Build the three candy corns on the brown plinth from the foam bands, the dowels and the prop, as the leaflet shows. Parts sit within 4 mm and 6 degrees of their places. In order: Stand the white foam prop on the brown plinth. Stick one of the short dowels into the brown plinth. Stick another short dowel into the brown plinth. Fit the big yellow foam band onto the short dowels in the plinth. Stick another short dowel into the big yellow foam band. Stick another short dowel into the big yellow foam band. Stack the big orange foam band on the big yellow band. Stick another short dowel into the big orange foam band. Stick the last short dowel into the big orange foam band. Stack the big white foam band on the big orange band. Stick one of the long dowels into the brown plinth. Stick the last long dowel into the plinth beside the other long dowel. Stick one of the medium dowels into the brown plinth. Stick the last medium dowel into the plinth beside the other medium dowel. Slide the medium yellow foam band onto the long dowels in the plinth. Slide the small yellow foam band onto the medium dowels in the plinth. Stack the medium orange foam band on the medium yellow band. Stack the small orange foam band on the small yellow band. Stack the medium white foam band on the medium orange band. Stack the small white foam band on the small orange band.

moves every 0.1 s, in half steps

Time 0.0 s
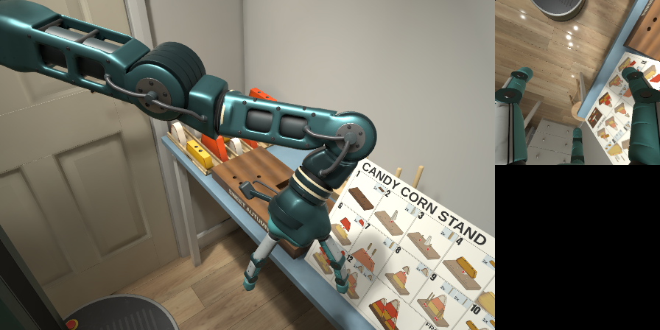C539 R520631343500600500589500546148t500416653i573542653m427542653e474561369

hold
R500494500e500494500
R500482500e500482500
R500466500e500472500
R499452502e500462500
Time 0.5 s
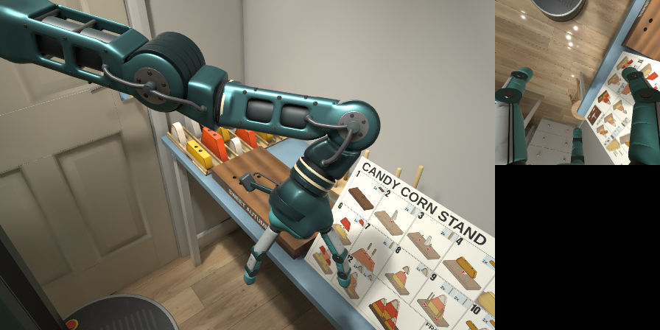C539 R521625342500600500589500546148t500416653i573542653m427542653e474557369

R497450500e500456500
R497454500e500454500
R497458500e500456500
R500460500e500460500
R500470500e500458500
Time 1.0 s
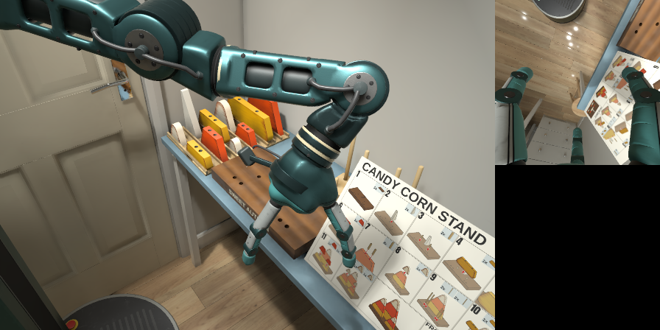C539 R521613342500600500589500547148t500416653i573542653m427542653e474545369

R500486500e499472502
R500496500e500494500
hold
hold
hold
hold
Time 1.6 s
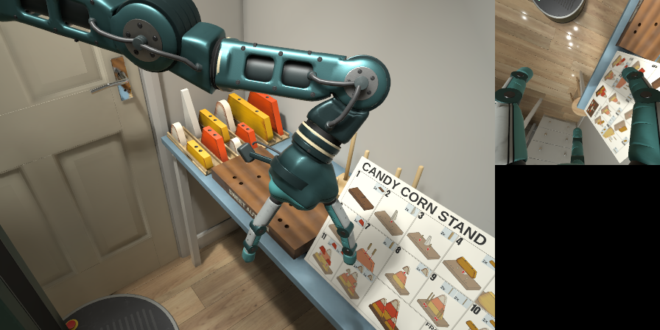C539 R520612342500600500589500546148t500416653i573542653m427542653e474542369

B501500494
B504500483
B508500469
R501500498 B511500456
R502502497 B513499446
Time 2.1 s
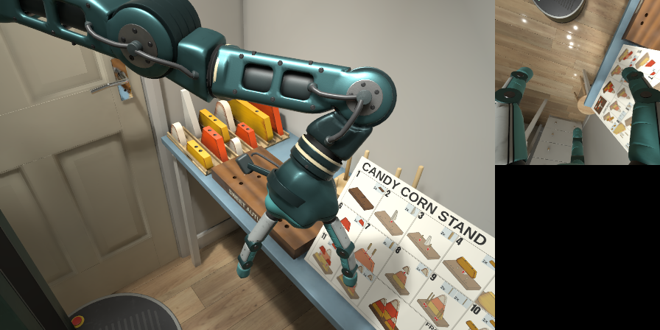C539 R519612332500600500592500539148t500416653i573542653m427542653e475543362

B515499438
B517499432
B518499428
Re501490498 B518499426
B518499426
